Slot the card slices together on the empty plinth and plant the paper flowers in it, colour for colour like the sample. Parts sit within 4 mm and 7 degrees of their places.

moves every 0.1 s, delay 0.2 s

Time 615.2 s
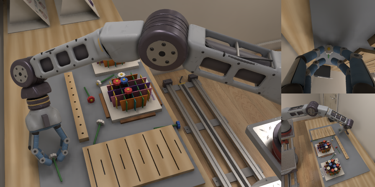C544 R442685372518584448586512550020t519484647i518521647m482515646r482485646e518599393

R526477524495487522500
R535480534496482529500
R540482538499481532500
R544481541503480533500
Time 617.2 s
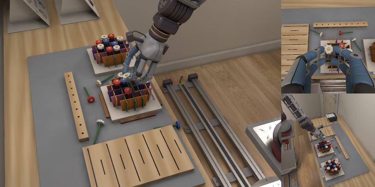C544 R498657429452587484468499595019t519484647i518520647m482515646r482485646e581534402

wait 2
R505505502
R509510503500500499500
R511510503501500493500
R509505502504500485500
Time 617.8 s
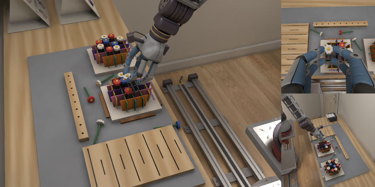C544 R499659429453587484468499595019t519484647i518520647m482515646r482485646e581534403

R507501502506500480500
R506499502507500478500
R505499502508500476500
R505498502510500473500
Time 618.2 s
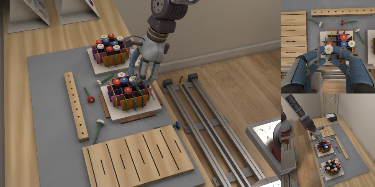C544 R503661430471595489467501595019t519484647i518519647m482515646r482485646e579535402

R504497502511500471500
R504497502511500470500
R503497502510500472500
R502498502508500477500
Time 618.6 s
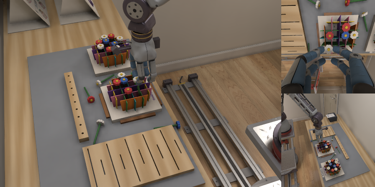C544 R506660431507600503467500594019t519484647i518519647m482515646r482485646e571538400

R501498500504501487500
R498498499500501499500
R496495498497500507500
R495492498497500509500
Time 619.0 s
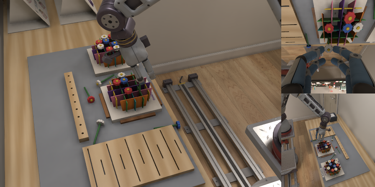C544 R507659432532594511468500595019t519484647i518519647m482515646r482485646e559545399

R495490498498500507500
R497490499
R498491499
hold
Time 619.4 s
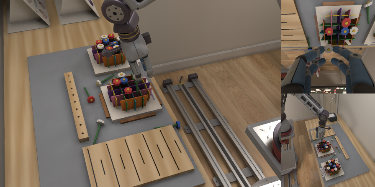C544 R505656431523597508468500595019t519484647i518519647m482515646r482485646e563542398

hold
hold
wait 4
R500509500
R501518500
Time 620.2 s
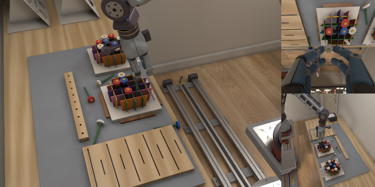C544 R505654431523597508468500595019t519484647i518519647m482515646r482485646e564541398

R501525500
R501524500
R501522500
R500517500
